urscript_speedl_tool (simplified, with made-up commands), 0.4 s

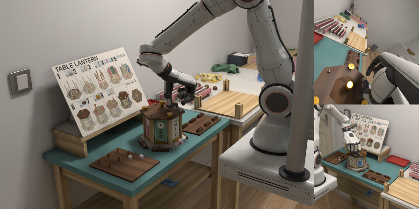R 79 559 1437, 5 100 3, 83 -6 55, 8, tips 25 46 154, 26 87 156, 9 63 90, -14 60 81, -32 59 73. Base. Camera 720, -1 35 94, 100 3 0

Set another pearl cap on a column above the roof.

speedl(in_tool([-0.031, -0.154, -0.072, 0.01, 0.01, -0.11]), a=5)
rq_move(225)
set_thumb([0.000, -0.004, 0.001])
set_index([-0.003, 0.002, 0.000])
set_middle([-0.001, -0.001, 0.026])
set_ring([0.001, -0.005, 0.016])
set_little([0.001, -0.004, 0.016])
set_base([0.000, 0.000, 0.000])
